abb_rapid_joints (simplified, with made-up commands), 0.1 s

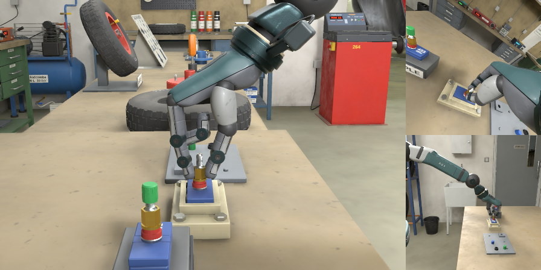R joints 17 16 103 22 15, 620 -147 62, 8 14 -99, 87 -49 0, 1, tips 12 35 124, 17 57 126, 6 45 63. Torso joints 486. Camera 787 335 240, -32 -91 -26, -94 34 -1
MoveAbsJ [17.0,16.1,103.3,22.4,15.1], v10, fine, tool0;
g_MoveTo 1.1;
Set_thumb [11.9,34.7,124.2];
Set_index [16.9,56.7,126.3];
Set_middle [6.5,44.9,63.0];
Set_torso [486.3];

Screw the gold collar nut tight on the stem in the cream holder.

MoveAbsJ [16.9,16.6,102.6,23.2,11.4], v40, fine, tool0;
g_MoveTo 1.6;
Set_thumb [11.9,32.7,124.2];
Set_index [16.7,58.8,126.3];
Set_middle [6.5,43.9,63.0];
